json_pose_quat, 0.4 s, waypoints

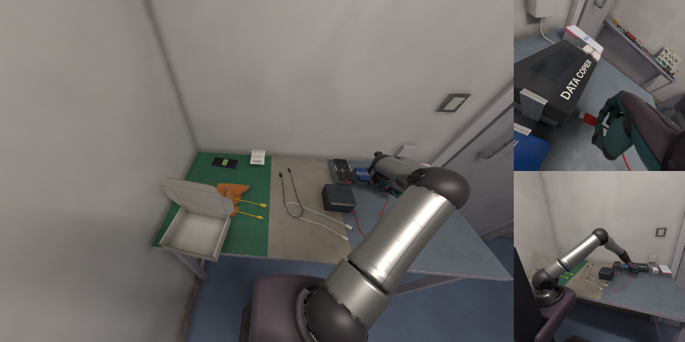R 582 -425 36, 2 -3 -100, -6 -100 3, 0, tips 18 37 106, 20 52 108, 7 43 71, -10 40 63, -22 39 57. Base. Camera 22 159 729, 68 7 -73, 10 -100 0
{"arm": {"position": [0.582, -0.425, 0.036], "rotation": [0.015, 0.999, -0.032, 0.013], "gripper": 0.000, "thumb": [0.018, 0.037, 0.106], "index": [0.020, 0.052, 0.108], "middle": [0.007, 0.043, 0.071], "ring": [-0.010, 0.040, 0.063], "little": [-0.022, 0.039, 0.057]}, "base": [0.000, 0.000, 0.000]}

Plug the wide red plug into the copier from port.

{"arm": {"position": [0.596, -0.424, 0.038], "thumb": [0.018, 0.041, 0.104], "index": [0.019, 0.049, 0.105], "ring": [-0.010, 0.040, 0.064], "little": [-0.021, 0.039, 0.057]}}
